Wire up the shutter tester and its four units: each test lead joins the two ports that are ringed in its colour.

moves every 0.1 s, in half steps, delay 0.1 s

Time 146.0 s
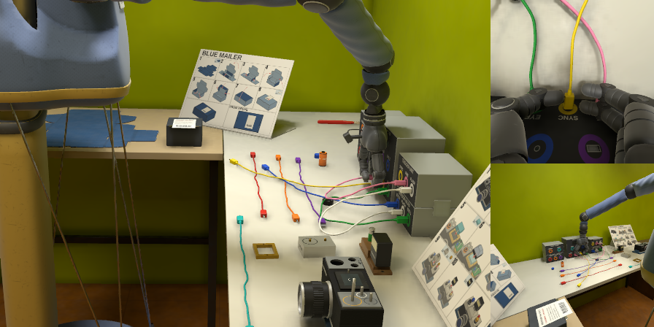C519 R593658680507600505494496600025t500475658i515522660m485523660e538518595

Rt500493503
R498504495i500501500m500501500
R496492494t500493503
R492476493
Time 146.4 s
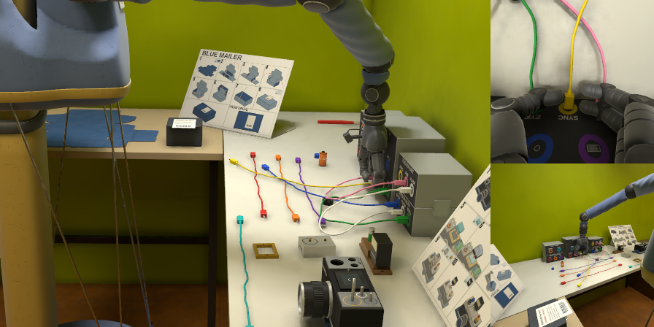C519 R593658680507600504494496600025t500475658i515523660m485523660e538518595

R471456491
R446440495t500499500
R415438507500492500500t500505498e483468463
R393444520500482500500t500506498e485466472
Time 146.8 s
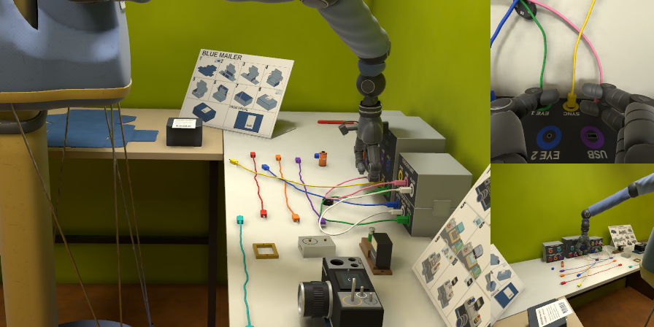C519 R589652678507600505494495600032t500469661i515523660m485523660e535514589

R395462535498468499500t500505498
R405480548497456501500
R417490555497450501500
R424494556499448502500e513492531
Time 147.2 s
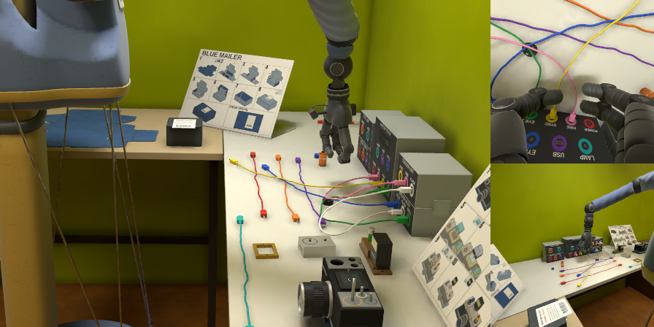C519 R566641685507600507472496596026t500475659i515523660m485523660e534508586

R426494554500448500500e514490536
R427494553500448500500
R425494552500448500500
R427494553500448500500
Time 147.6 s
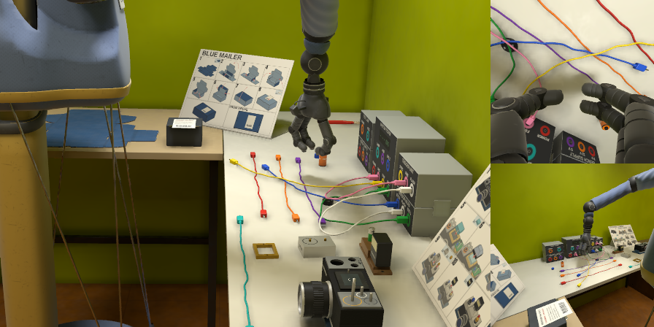C519 R550641697505600508437497578026t500475659i515523660m485523660e537506594

R427496553499448497500e517494550
R426496554501448498500e516494552
R426494554500450500500e516496552
R427494553500450500500e515498554
